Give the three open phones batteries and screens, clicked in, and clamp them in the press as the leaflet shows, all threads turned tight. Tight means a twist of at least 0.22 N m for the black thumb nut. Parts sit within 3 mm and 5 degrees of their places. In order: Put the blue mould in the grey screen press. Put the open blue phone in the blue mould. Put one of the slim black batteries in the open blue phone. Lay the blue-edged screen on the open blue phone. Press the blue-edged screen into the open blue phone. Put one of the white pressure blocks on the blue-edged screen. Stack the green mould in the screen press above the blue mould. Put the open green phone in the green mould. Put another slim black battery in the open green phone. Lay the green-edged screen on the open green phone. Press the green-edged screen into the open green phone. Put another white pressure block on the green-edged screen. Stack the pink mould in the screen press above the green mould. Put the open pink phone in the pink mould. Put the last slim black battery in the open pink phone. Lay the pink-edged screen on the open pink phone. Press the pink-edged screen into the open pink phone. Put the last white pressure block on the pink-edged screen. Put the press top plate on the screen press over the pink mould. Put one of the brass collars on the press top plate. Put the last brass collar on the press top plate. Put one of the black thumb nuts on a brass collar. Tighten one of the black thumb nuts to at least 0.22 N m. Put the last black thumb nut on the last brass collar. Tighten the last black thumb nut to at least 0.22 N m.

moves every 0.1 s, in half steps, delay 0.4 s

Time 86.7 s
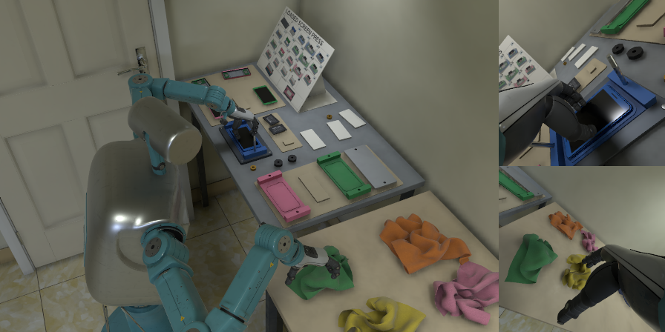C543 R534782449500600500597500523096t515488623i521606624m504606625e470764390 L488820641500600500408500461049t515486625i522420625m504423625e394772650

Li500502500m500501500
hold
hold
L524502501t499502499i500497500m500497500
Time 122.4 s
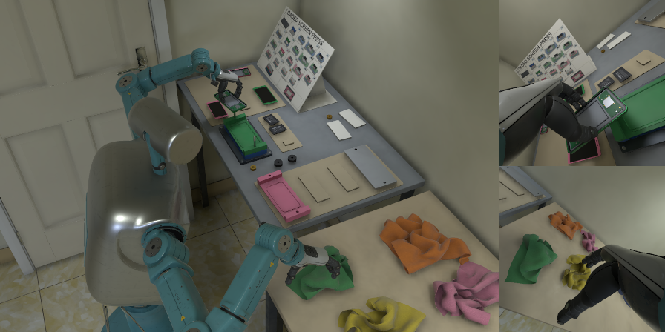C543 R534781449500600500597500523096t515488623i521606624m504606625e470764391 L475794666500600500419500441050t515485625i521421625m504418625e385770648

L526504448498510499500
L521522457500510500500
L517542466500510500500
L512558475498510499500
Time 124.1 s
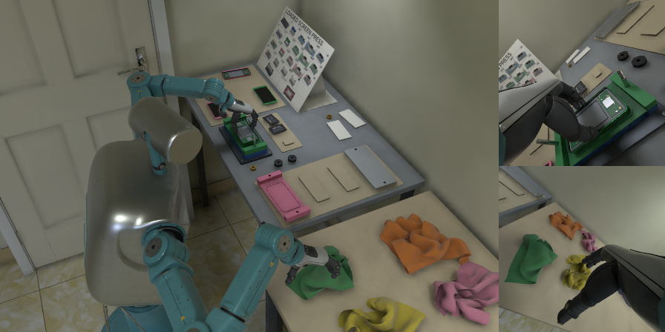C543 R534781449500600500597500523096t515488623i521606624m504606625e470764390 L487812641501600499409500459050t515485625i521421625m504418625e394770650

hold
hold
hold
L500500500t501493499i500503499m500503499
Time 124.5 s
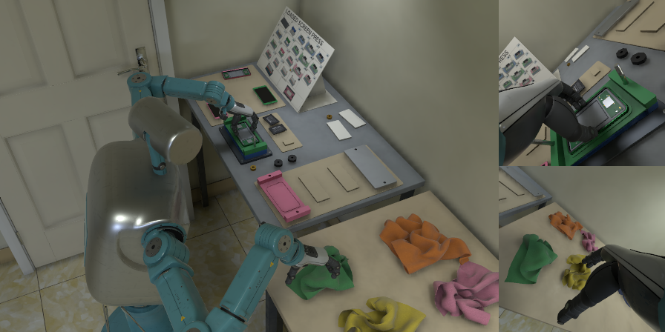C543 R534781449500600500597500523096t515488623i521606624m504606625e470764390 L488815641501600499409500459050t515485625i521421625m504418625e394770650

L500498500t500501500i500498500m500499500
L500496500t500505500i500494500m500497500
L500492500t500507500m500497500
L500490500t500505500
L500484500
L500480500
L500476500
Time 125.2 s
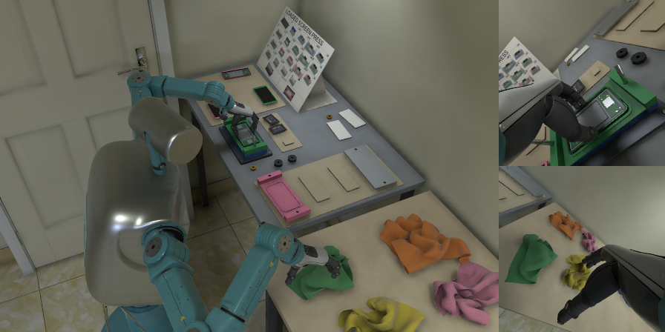C543 R534781449500600500597500523096t515488623i521606624m504606625e470764390 L488815641501600499409500459053t515486624i521419625m504417625e394770650

L500476500
L500484500
hold
hold
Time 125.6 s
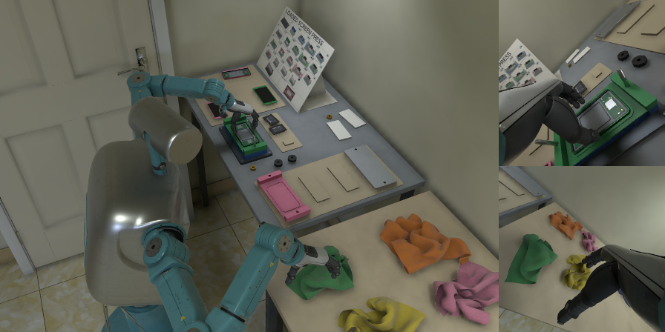C543 R534781449500600500597500523096t515488623i521606624m504606625e470764390 L487812641501600499409500459060t515491625i521415625m504415625e394770650

hold
L509500504500488500500t500494500i500506500m500506500
L520502510500474500500t500488500i500512500m500511500
L530504512500462500500t500488500i500512500m500512500
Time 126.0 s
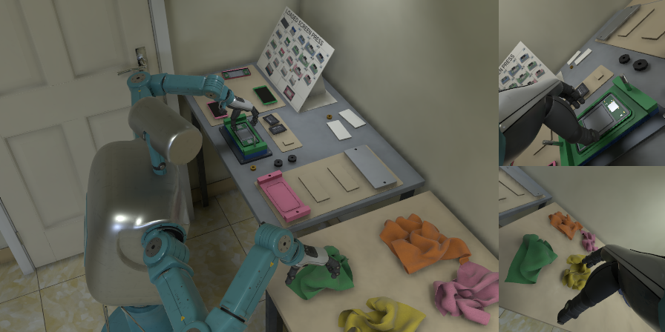C543 R534781449500600500597500523096t515488623i521606624m504606625e470764390 L487808641501600499409500459060t515491625i521415625m504415625e394770650

L535504515500452500500t501492499i500505500m500502500
L538504517502446501500t500501500m500501500
L540506518502444501500t500500499i500501500m500501500
L542506519502442501500t501487498i500509499m500507499
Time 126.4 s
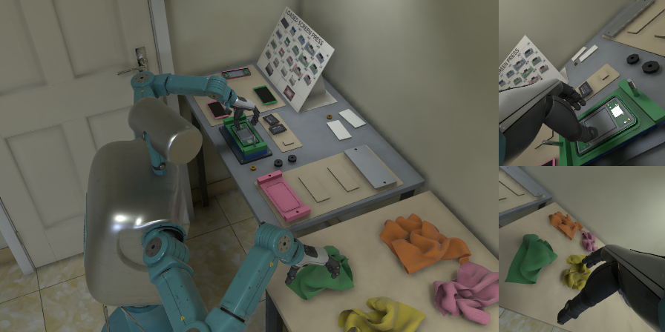C543 R534781449500600500597500523096t515488623i521606624m504606625e470764390 L491809643501600499417500445040t515481625i521426625m504425625e401771652

L542508519502440501500t500499500i500501500m500502500e586508494
L540508518503440499500t500495500i500503500m500502500
L540508518503442499500t499505501i500497500m500499500
L541510516500442500500i500498500m500499500
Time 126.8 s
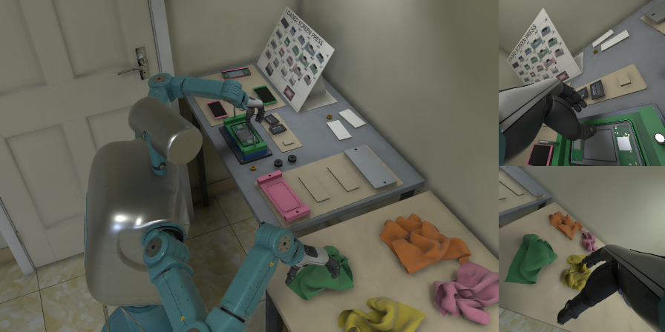C543 R534781449500600500597500523096t515488623i521606624m504606625e470764391 L498810646501600499441500419037t515479624i521428625m504427625e413773652

L542512519500442500500
L540514518500442500500e579496468
L538514517502442501500e574482463
L537510516502448501500e568474462
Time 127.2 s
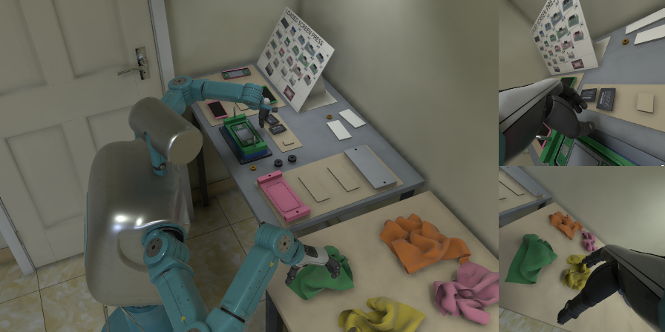C543 R534781449500600500597500523096t515488623i521606624m504606625e470764391 L507811650501600500481500402030t515475624i521430625m504429625e431775650

L531510513500454500500e561474463
L524508510501464498500e546480469
L518504509503476499500e532484476
Le518490487
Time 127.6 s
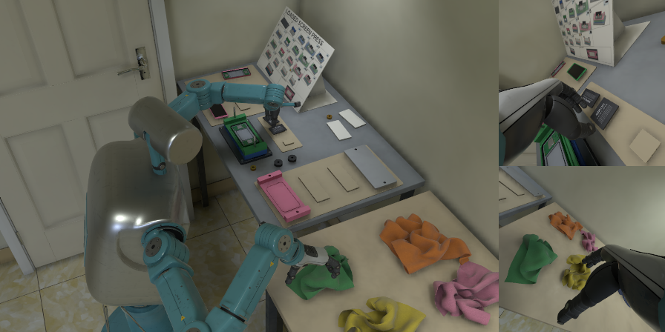C543 R534781449500600500597500523096t515488623i521606624m504606625e470764391 L515814654500600500524500403034t515478624i521429625m504428625e448774643

L504500502500496500500
hold
hold
L499518502
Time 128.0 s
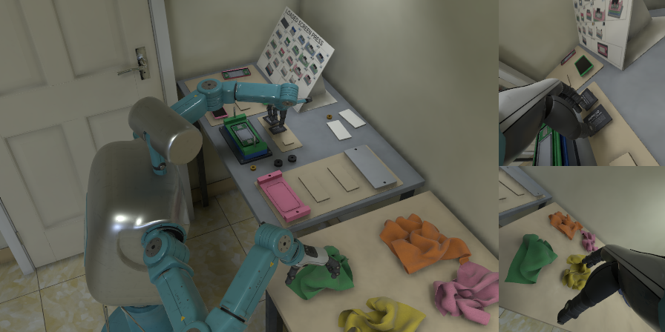C543 R534781449500600500597500523096t515488623i521606624m504606625e470764391 L520816656500600500545500411034t515478624i521429625m504428625e458770636

L496534503
L497538501
L500530500
L500518500
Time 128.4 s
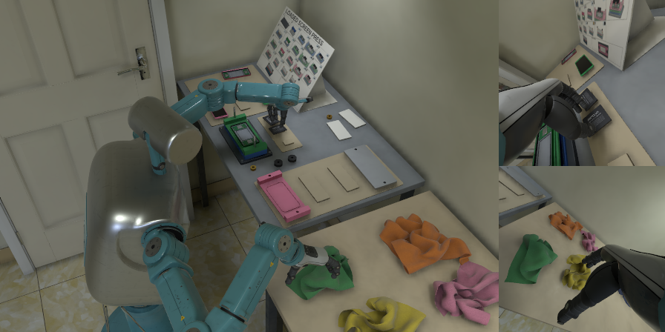C543 R534781449500600500597500523096t515488623i521606624m504606625e470764390 L520816656500600500546500411034t515478624i521429625m504428625e459769636

hold
hold
Lt500495500i500504500m500504500
hold
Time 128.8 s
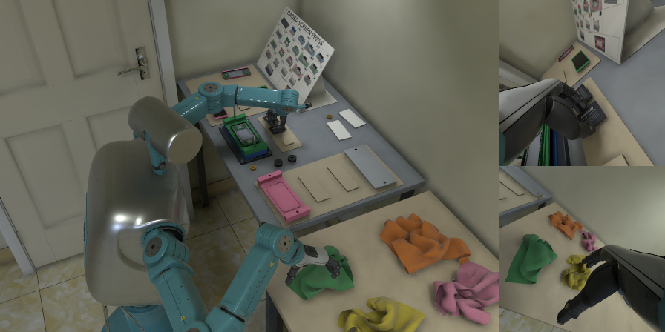C543 R534781449500600500597500523096t515488623i521606624m504606625e470764390 L520823657500600500546500411034t515478624i521429625m504428625e459773636

Lt500495500i500504500m500504500
Lt500499500i500501500m500502500
Lt501497499i500501500m500501500
Lt501493498i500503499m500502499
Lt501490498i500505499m500503499
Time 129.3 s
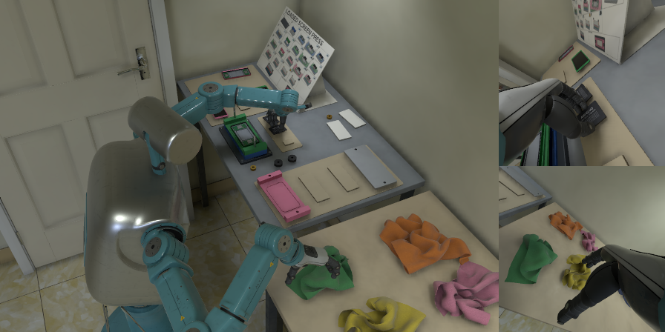C543 R534781449500600500597500523096t515488623i521606624m504606625e470764390 L520823657500600500546500411029t515475624i521432625m504430625e459773636

hold
L500502500
L500498500
L500492500
L500486500
L500480500
L500476500
L500480500
hold
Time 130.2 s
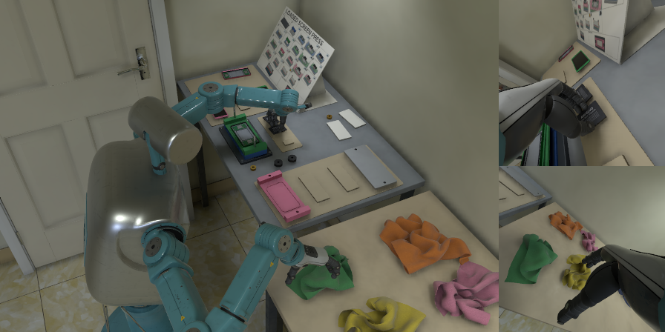C543 R534782449500600500597500523096t515488623i521606624m504606625e470764390 L520822657500600500546500411028t515474624i521432625m504430625e459773636

hold
hold
B498504500
L500498500 B495515500
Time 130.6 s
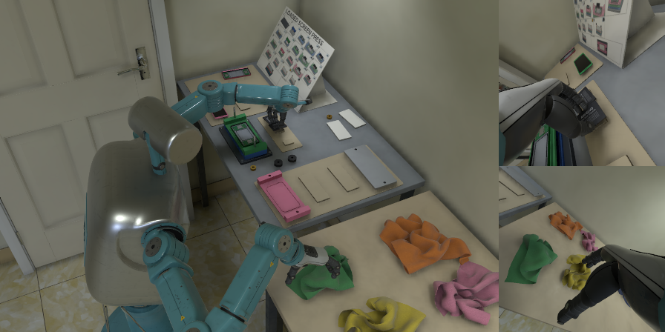C543 R534781449500600500597500523096t515488623i521606624m504606625e470764390 L520818657500600500546500411028t515474624i521432625m504430625e459771636

B490529500
B485542500
L498502504 B482550500
B481552499
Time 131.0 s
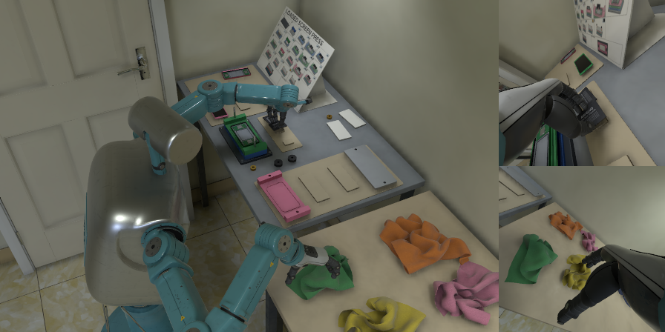C543 R533782449500600500597500523096t515488623i521606624m504606625e468764393 L519818657500600500546500411028t515474624i521432625m504430625e457771638

B483548499
B486540500
B490528500
B495513500
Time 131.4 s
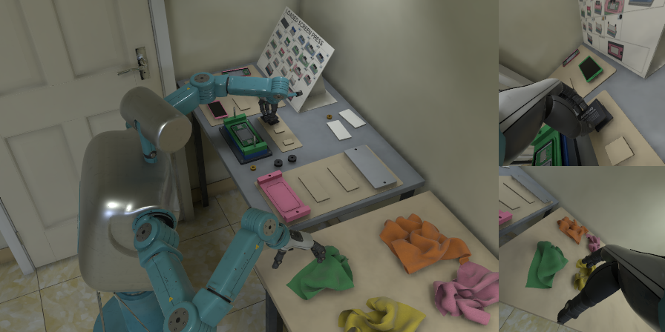C543 R524781464500600500597500523096t515488623i521606624m504606625e460764406 L510817672500600500546500411028t515474624i521432625m504430625e449771651

hold
hold
hold
hold
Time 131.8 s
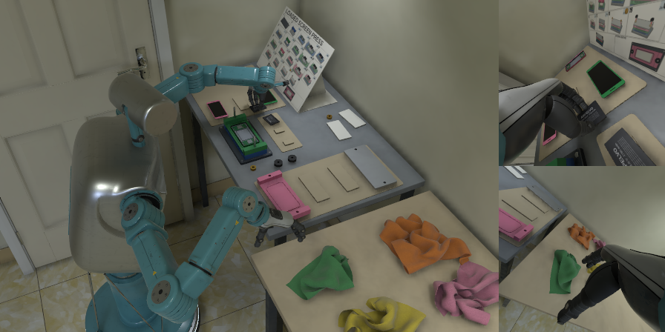C543 R513781481500600500597500523096t515488623i521606624m504606625e448764422 L499818689500600500546500411028t515474624i521432625m504430625e438771668

hold
hold
L496490489500512500500
L495480479500524500500e479478516
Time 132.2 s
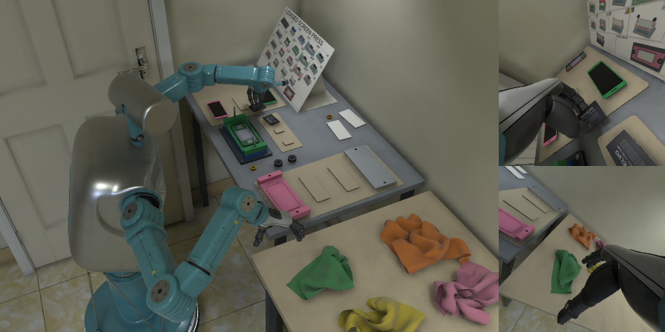C543 R513782480500600500597500523096t515488623i521606624m504606625e449764422 L500818688500600500546500411028t515474624i521432625m504430625e439771667

L493474474500532500500e471472519
L492476471500536500500
L492476471500536500500
L493478470499536502500
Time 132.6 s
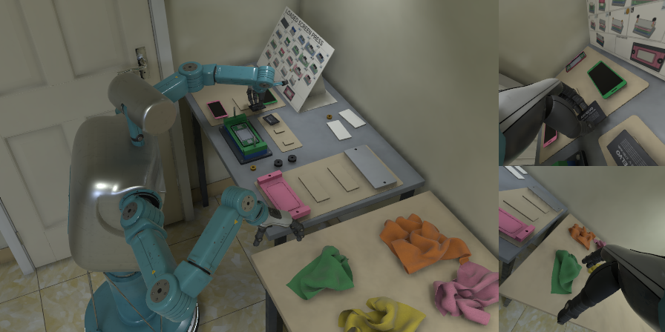C543 R513782480500600500597500523096t515488623i521606624m504606625e449764422 L500817687500600500543500410028t515474624i521432625m504430625e438770668

L494478468499536502500
L490482466500536500500
L488490465498536499500
L489496463497538501500
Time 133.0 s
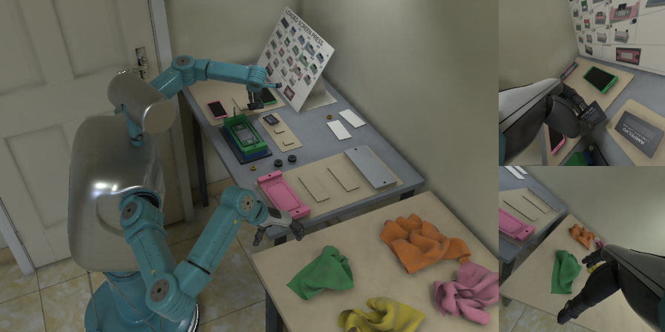C543 R513781480500600500597500523096t515488623i521606624m504606625e449764422 L498812681500600501519501402028t515474624i521432625m504430625e431766672

L492498462499538502500
L490500462500536500500
L490500462500536500500e480494508
L490500462500536500500
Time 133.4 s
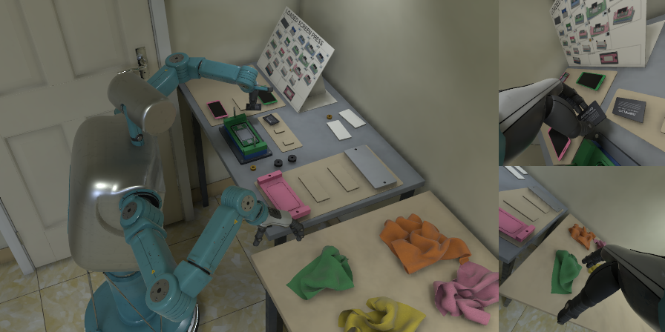C543 R513781480500600500597500523096t515488623i521606624m504606625e449764422 L496808674500600501493501400028t515474624i521432625m504430625e426765675

L490500462498536499500
L490500462497536501500
L489500463499536502500
L490502462500536500500
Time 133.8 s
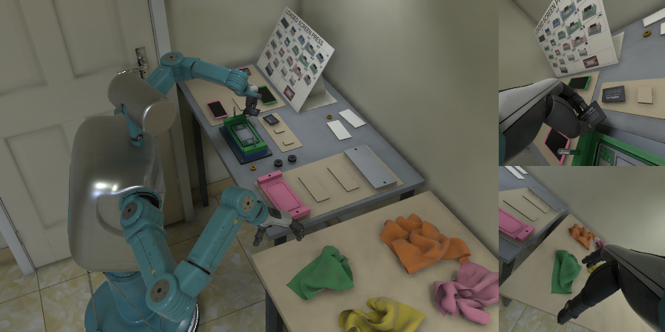C543 R513781480500600500597500523096t515488623i521606624m504606625e449764422 L494808666500600501466501406028t515474624i521432625m504430625e421765677

L490504462500538500500
L491504464500538500500
L491506464498536499500
L489506463497536501500
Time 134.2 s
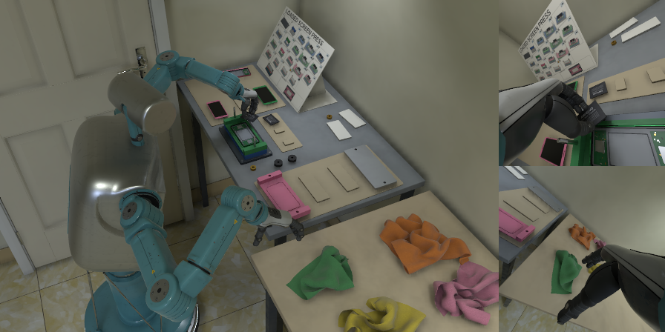C543 R513781480500600500597500523096t515488623i521606624m504606625e449764422 L492808658500600501442501418028t515474624i521432625m504430625e417765679

L490508462499536502500
L493510465500534500500
L493516474500526500500
L494518481498518499500
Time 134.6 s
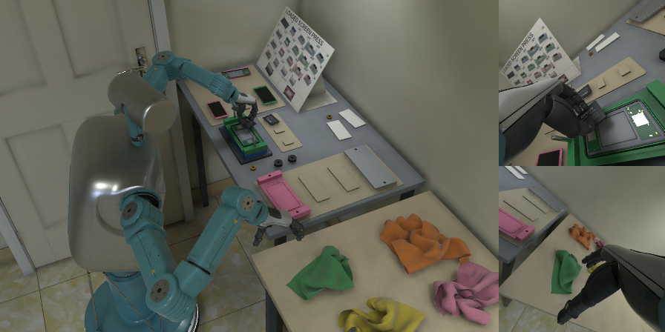C543 R513781480500600500597500523096t515488623i521606624m504606625e449764422 L490809650501600501422501437028t515474624i521432625m504430625e413766680

L496512489
hold
hold
hold
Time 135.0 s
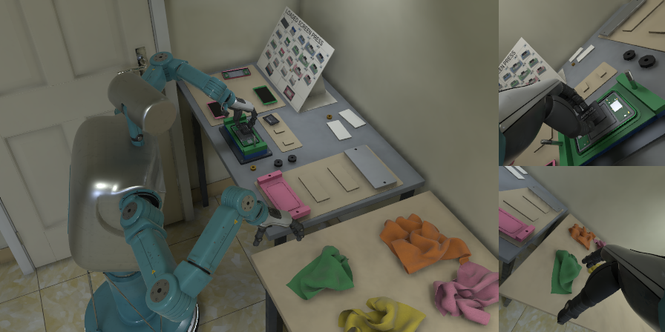C543 R513781480500600500597500523096t515488623i521606624m504606625e449764422 L488812642500600501409501459028t515474624i521432625m504430625e410768681

L502506501
L502512501500498500500
L502514501
L500510500
L500508500
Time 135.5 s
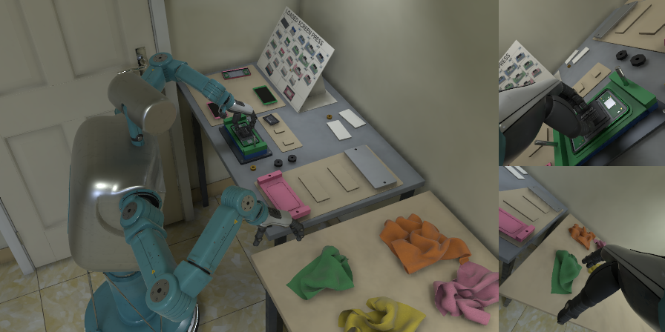C543 R513781480500600500597500523096t515488623i521606624m504606625e449764422 L487813641501600500408501461028t515474624i521432625m504430625e410769681

L500506500
hold
L500506500501500503500
hold
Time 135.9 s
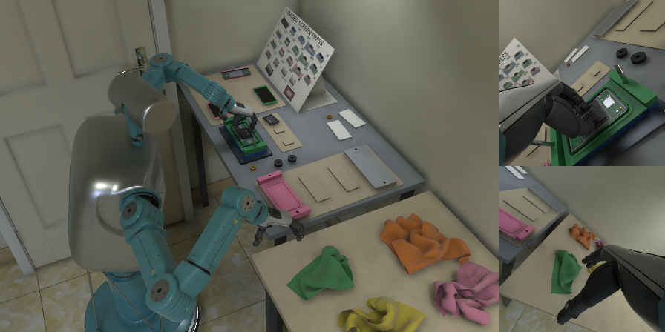C543 R513781480500600500597500523096t515488623i521606624m504606625e449764422 L488815642501600500408501460028t515474624i521432625m504430625e410769681

hold
L500506500
L502506501
L502506501499502502500
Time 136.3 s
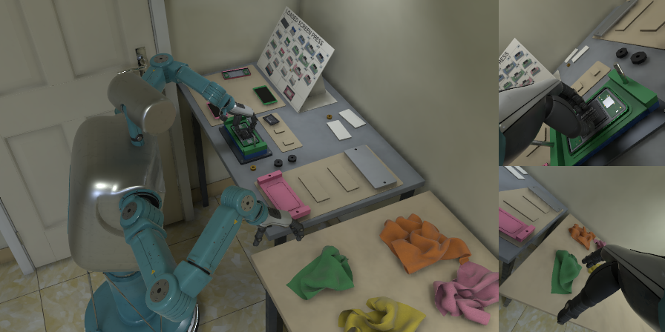C543 R513781480500600500597500523096t515488623i521606624m504606625e449764422 L488815642501600501408501460028t515474624i521432625m504430625e410769681

L499506502
L496506503499498502500
L495506502500494500500
L496506500500498500500
L496506498501502503500
L498506499501504503500
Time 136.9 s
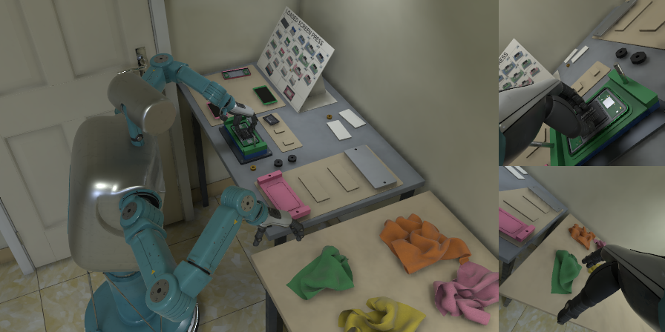C543 R513781480500600500597500523096t515488623i521606624m504606625e449764422 L488815642501600500408501461028t515474624i521433625m504430625e410770681

L501502498
L501502498499498502500
L503502499499496502500
L504502500500498500500
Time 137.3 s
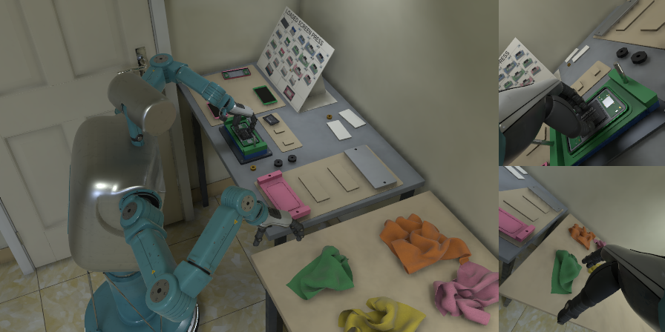C543 R513781480500600500597500523096t515488623i521606624m504606625e449764422 L488816642501600500409501459028t515474624i521432625m504430625e410770681

L502502501500502500500
hold
L499502502
hold
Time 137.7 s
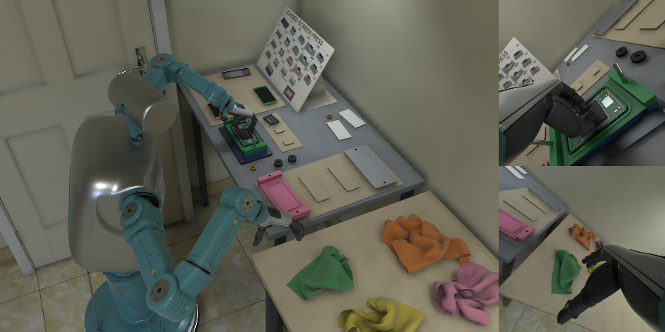C543 R513781480500600500597500523096t515488623i521606624m504606625e449764422 L488816641500600500409500459028t515474624i521432625m504430625e411770681

hold
Lt501492498i500504499
Lt501496499i500501499m500502499
L500498500t500501500i500498500m500501500
L500496500t500503500i500498500m500499500
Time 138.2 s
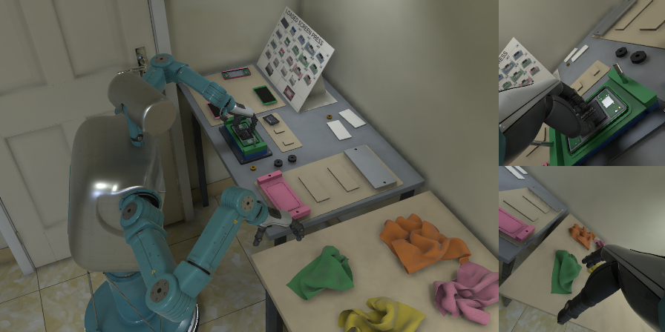C543 R513781480500600500597500523096t515488623i521606624m504606625e449764422 L488816641500600500408500460028t515474624i521432625m504430625e411770681

L500494500i500498500m501500500
L500490500i500499500m500499500
L500484500m500501500
L500478500m499500500
L500476500
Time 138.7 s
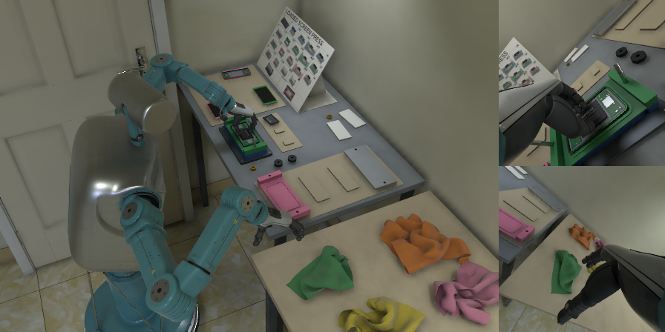C543 R513781480500600500597500523096t515488623i521606624m504606625e449764422 L488815642500600500408500460030t515476624i521431625m504430625e411770681

L500476500
L500484500
hold
hold
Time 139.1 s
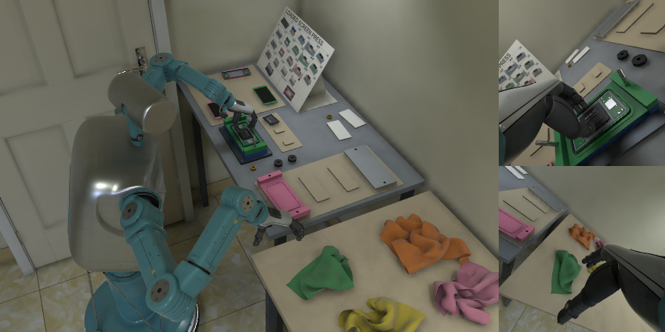C543 R513781480500600500597500523096t515488623i521606624m504606625e449764422 L488812642500600500408500460032t515477624i521430625m504430625e411769681

hold
hold
hold
L501500498
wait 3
L507498521t500506500i500494500m501494500
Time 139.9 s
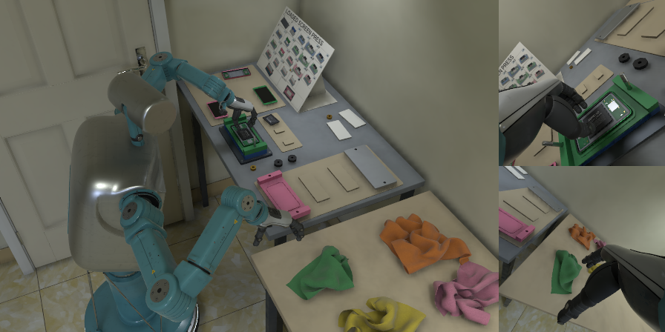C543 R513781480500600500597500523096t515488623i521606624m504606625e449764422 L488809642500600500408500460032t515477624i521430625m504430625e411768681

L514494545t500511500i500489500m501489500
L520492568m500491500
L523490580
L521492580500502500500e475498505
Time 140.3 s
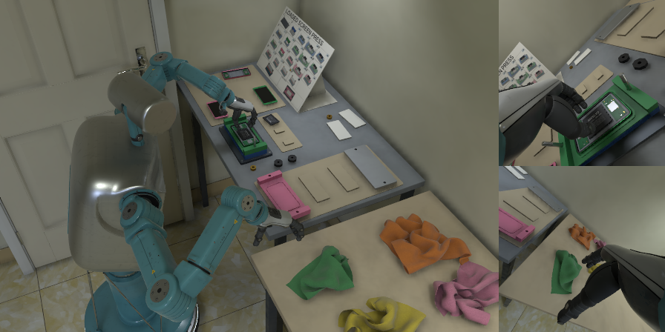C543 R513781480500600500597500523096t515488623i521606624m504606625e449764422 L488809642500600500408500460032t515477624i521430625m504429625e411768681

L519494574e483494503
L519500574
L522508578
L525514588
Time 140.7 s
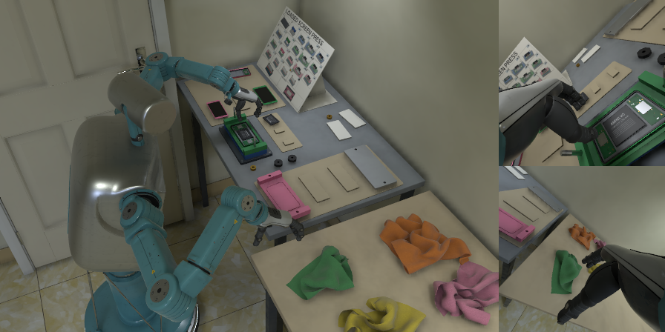C543 R513781480500600500597500523096t515488623i521606624m504606625e449764422 L492807656500600500408500460053t515487624i521419625m504419625e407768682

L528518597501502498500
L529518599
L526520600500502500500
L528520601
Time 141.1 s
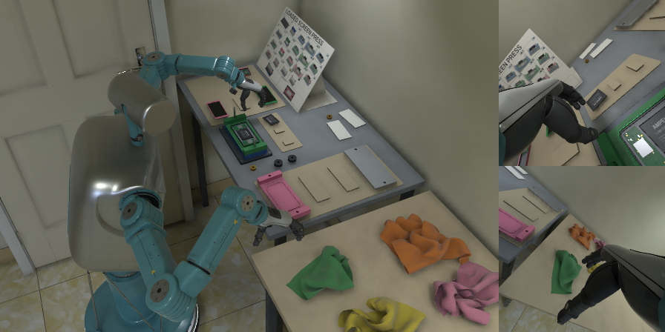C543 R513781480500600500597500523096t515488623i521606624m504606625e449764422 L497808675500600500408500461053t515488624i521419625m504419625e404769683

L527520598
L526518591e542500487
L523516580503502499500
L519510561
